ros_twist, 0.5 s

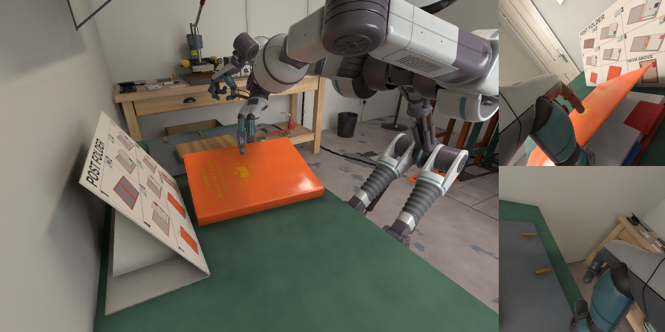R 483 -607 159, 1 -1 -100, 52 -86 1, 19, tips 24 31 133, 25 86 135, 9 54 92. L 623 -185 104, 23 25 -94, -63 -70 -34, 42, tips 19 -14 153, 30 -104 155, 7 -49 80. Base. Camera 1020 471 434, -46 -76 -46, -84 54 -5

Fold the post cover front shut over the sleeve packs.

right_twist: {linear: {x: 0.000, y: 0.000, z: 0.000}, angular: {x: 0.00, y: 0.00, z: 0.00}}
right_gripper: {position: 0.019}
right_thumb: {thumb_x: 0.000, thumb_y: 0.000, thumb_z: 0.000}
right_index: {index_x: 0.000, index_y: 0.000, index_z: 0.000}
right_middle: {middle_x: 0.000, middle_y: 0.000, middle_z: 0.000}
left_twist: {linear: {x: -0.005, y: -0.020, z: -0.065}, angular: {x: 0.00, y: 0.00, z: 0.01}}
left_gripper: {position: 0.041}
left_thumb: {thumb_x: -0.009, thumb_y: -0.002, thumb_z: -0.002}
left_index: {index_x: 0.000, index_y: 0.000, index_z: 0.000}
left_middle: {middle_x: 0.000, middle_y: 0.000, middle_z: 0.000}
cmd_vel: {linear: {x: 0.000, y: 0.000}, angular: {z: 0.000}}
